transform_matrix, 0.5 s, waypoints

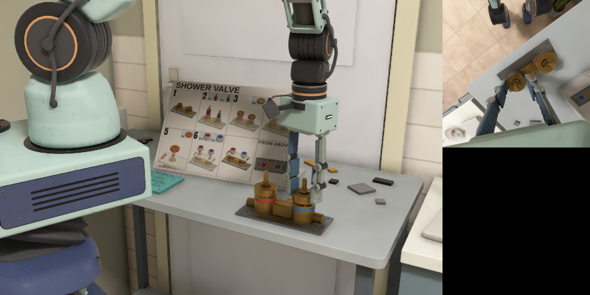R 441 -74 74, 0 -1 -100, -9 100 0, 46. Base. Camera -193 -702 450, 54 78 -31, 82 -57 -1
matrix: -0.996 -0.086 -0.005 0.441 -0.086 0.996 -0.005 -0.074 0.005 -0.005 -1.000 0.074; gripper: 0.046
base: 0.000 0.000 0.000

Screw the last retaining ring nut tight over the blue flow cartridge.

matrix: -0.535 0.845 -0.007 0.441 0.845 0.535 0.003 -0.074 0.006 -0.004 -1.000 0.074; gripper: 0.040
